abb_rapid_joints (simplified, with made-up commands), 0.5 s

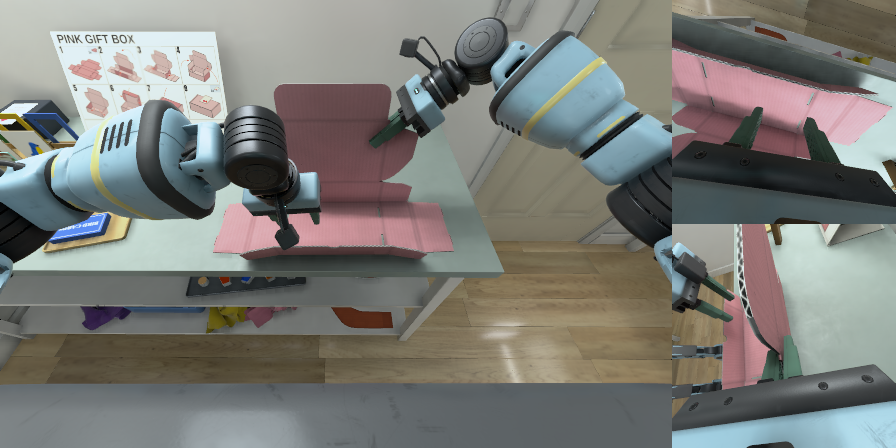R joints 110 27 -72 63 116 -76 -57, 634 -81 982, -4 71 -71, 100 1 -5, 2. L joints 108 29 -81 113 68 -90 82, 493 71 906, 28 -9 -96, 0 100 -9, 58. Torso joints 390. Base. Head 0 53. Camera 194 0 1285, 60 0 -80, 0 -100 0
T_ROB_R: MoveAbsJ [110.0,26.7,-72.3,63.2,115.9,-75.6,-57.0], v10, fine, tool0;
T_ROB_R: g_MoveTo 2.3;
T_ROB_L: MoveAbsJ [107.7,29.3,-81.0,113.1,67.9,-89.8,82.3], v10, fine, tool0;
T_ROB_L: g_MoveTo 57.9;
Set_torso [389.9];
Set_base [0.0,0.0,0.0];
Set_head [-0.1,53.0];

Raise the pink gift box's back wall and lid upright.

T_ROB_R: MoveAbsJ [109.6,26.6,-72.5,62.9,115.5,-75.4,-57.8], v10, fine, tool0;
T_ROB_R: g_MoveTo 0.0;
T_ROB_L: MoveAbsJ [96.6,55.9,-72.8,133.5,70.6,-72.5,79.2], v300, fine, tool0;
T_ROB_L: g_MoveTo 0.1;
Set_base [0.0,0.1,0.0];
